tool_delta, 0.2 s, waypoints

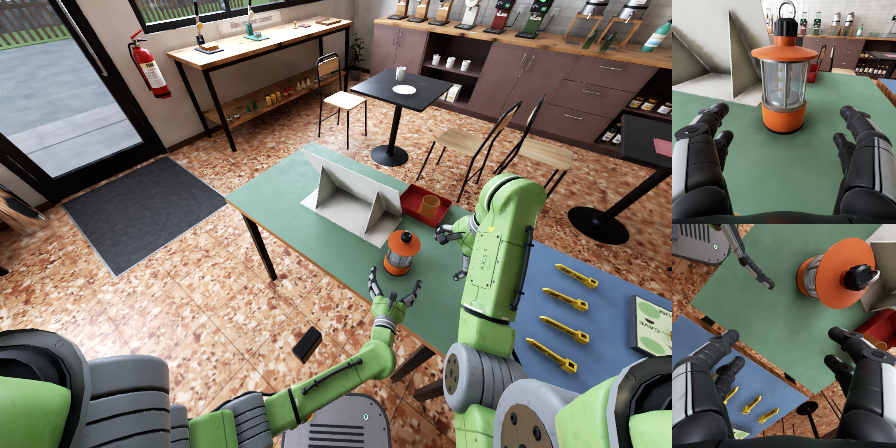R 315 541 350, 3 98 18, -20 -17 97, 100, tips 18 -58 147, 18 58 147, -18 58 147, -18 -58 147. L 184 690 352, 34 21 92, 94 0 -34, 125, tips 19 71 147, 18 -70 147, -18 -71 147, -18 71 147. Base. Camera 771, 0 76 65, 100 0 0

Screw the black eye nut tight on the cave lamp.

R500501500501500500501t500500500i500500500m500500500r500500500 L500499501500500500499t500500500i500500500m500500500r500501500 B500500500
